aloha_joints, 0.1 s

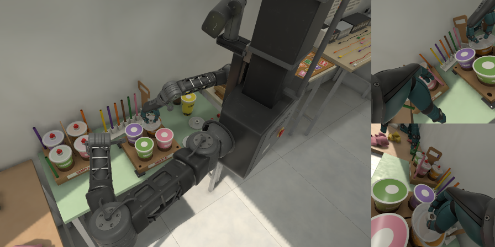R joints 56 23 -76 105 37 -67 40, 484 62 165, 0 0 -100, 77 64 0, 19, tips 15 29 124, 24 63 126, 6 64 125, -10 40 61. L joints 87 93 -101 125 70 -42 19, 451 364 223, 0 0 -100, -94 34 0, 89, tips 14 5 124, 24 -98 126, 6 -99 125, -10 -40 66. Torso joints 449. Base. Camera -206 661 1151, 41 -53 -74, -75 -66 6
[1.515, 1.622, -1.771, 2.182, 1.216, -0.740, 0.339, 0.93, 0.014, 0.005, 0.124, 0.024, -0.098, 0.126, 0.006, -0.099, 0.125, -0.010, -0.040, 0.066, 0.975, 0.409, -1.328, 1.830, 0.645, -1.170, 0.691, 0.20, 0.015, 0.029, 0.124, 0.024, 0.063, 0.126, 0.006, 0.064, 0.125, -0.010, 0.040, 0.061, 0.449, 0.000, 0.000, 0.000]

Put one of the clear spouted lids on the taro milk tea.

[1.516, 1.622, -1.770, 2.181, 1.217, -0.740, 0.337, 0.92, 0.015, 0.005, 0.124, 0.024, -0.098, 0.126, 0.006, -0.099, 0.125, -0.010, -0.041, 0.065, 1.003, 0.370, -1.311, 1.810, 0.667, -1.202, 0.687, 0.05, 0.018, 0.050, 0.117, 0.022, 0.052, 0.122, 0.006, 0.054, 0.121, -0.010, 0.041, 0.058, 0.449, 0.000, 0.000, 0.000]
